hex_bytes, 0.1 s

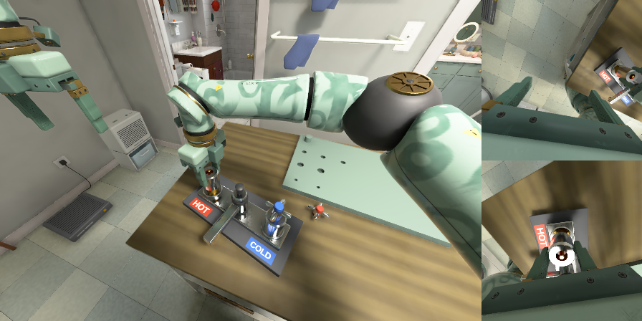R -84 330 292, 1 100 1, 50 -1 87, 47. L -339 169 284, 0 100 0, 100 0 -8, 110. Base. Camera 441, 0 69 73, 100 0 0

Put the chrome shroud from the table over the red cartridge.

8007FF821800800800AA2800800800800800800000800800800
